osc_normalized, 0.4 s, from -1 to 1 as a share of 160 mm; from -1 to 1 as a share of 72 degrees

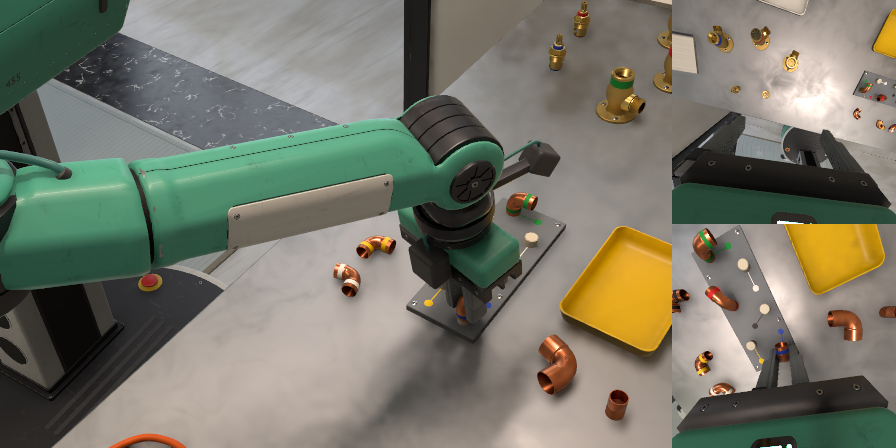R 686 -44 37, 6 16 -98, 94 -35 0, 16. L 602 373 245, 0 0 -100, 0 -100 0, 110. Camera 904 -583 688, -41 60 -69, 85 52 -5

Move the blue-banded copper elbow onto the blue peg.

[0.002, 0.015, -0.038, -0.125, 0.047, 0.000, 1.00, 0.001, 0.003, -0.002, 0.000, 0.000, 0.000, -1.00]
